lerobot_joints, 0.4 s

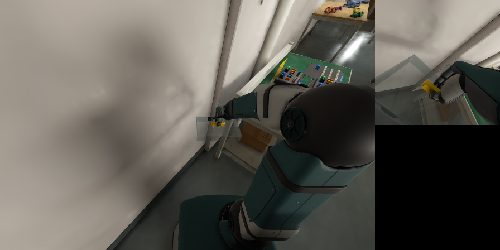R joints 1 5 132 7 0, 510 9 889, 0 0 -100, 100 -1 0, 10, tips 14 33 124, 19 58 126, 5 59 125. Torso joints 512. Base. Head 0 50. Camera 17 173 1459, 64 0 -77, 0 -100 0
{"j1.pos": 0.8, "j2.pos": 5.0, "j3.pos": 131.7, "j4.pos": 6.6, "j5.pos": 0.0, "grip.pos": 11, "thumb_x.pos": 14.2, "thumb_y.pos": 33.0, "thumb_z.pos": 124.4, "index_x.pos": 19.2, "index_y.pos": 57.7, "index_z.pos": 126.2, "middle_x.pos": 4.8, "middle_y.pos": 58.6, "middle_z.pos": 125.1, "t1.pos": 511.9, "forward.pos": 0.0, "left.pos": 0.0, "turn_left.pos": 0.0, "pan.pos": 0.0, "tilt.pos": 50.1}

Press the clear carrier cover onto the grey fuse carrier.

{"j1.pos": 0.7, "j2.pos": 5.5, "j3.pos": 132.1, "j4.pos": 5.6, "j5.pos": 0.1, "grip.pos": 0, "thumb_x.pos": 18.5, "thumb_y.pos": 60.0, "thumb_z.pos": 113.4, "index_x.pos": 19.6, "index_y.pos": 37.8, "index_z.pos": 118.0, "middle_x.pos": 5.0, "middle_y.pos": 50.9, "middle_z.pos": 121.6, "t1.pos": 556.2, "forward.pos": 0.1, "left.pos": 0.0, "turn_left.pos": 0.0, "pan.pos": -0.1, "tilt.pos": 50.0}
